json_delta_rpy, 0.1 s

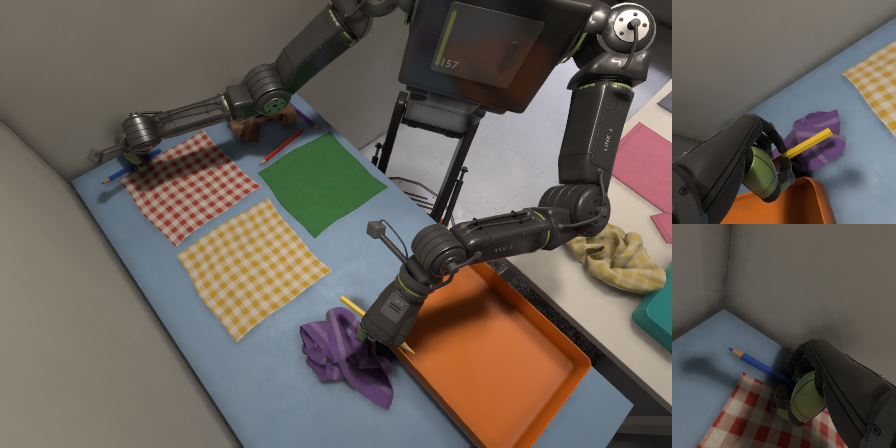R 353 -754 -4, 12 -7 -99, -49 -87 0, 10, tips 17 29 106, 18 64 108, 6 43 74, -10 40 66, -21 39 60. L 596 -47 121, -1 0 -100, -93 36 1, 0, tips 18 -35 107, 19 -56 108, 6 -44 64, -10 -42 58, -22 -41 52. Base. Camera 778 -105 830, -46 -9 -88, -30 95 5

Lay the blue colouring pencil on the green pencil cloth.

{"right": {"position": {"x": 0.3, "y": 0.1, "z": -1.3}}}
